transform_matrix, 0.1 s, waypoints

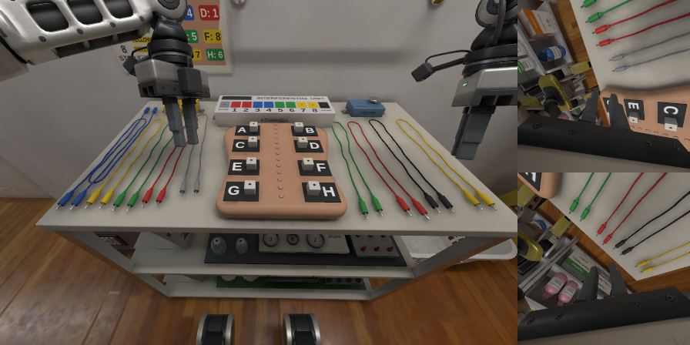R 375 -356 135, -46 1 -89, 73 -56 -39, 20. L 413 136 133, -49 -6 -87, 78 -49 -40, 20. Base. Head 0 46. Camera 121 0 344, 70 0 -72, 0 -100 0
right matrix: 0.497 0.734 -0.464 0.375 0.829 -0.559 0.005 -0.356 -0.255 -0.387 -0.886 0.135; gripper: 0.020
left matrix: 0.400 0.776 -0.489 0.413 0.870 -0.489 -0.064 0.136 -0.288 -0.400 -0.870 0.133; gripper: 0.020
base: 0.000 0.000 0.000
head: -0.001 0.801

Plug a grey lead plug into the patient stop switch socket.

right matrix: 0.694 0.485 -0.533 0.370 0.573 -0.819 0.001 -0.366 -0.436 -0.306 -0.846 0.111
left matrix: 0.608 0.558 -0.564 0.411 0.638 -0.767 -0.072 0.141 -0.473 -0.317 -0.822 0.108
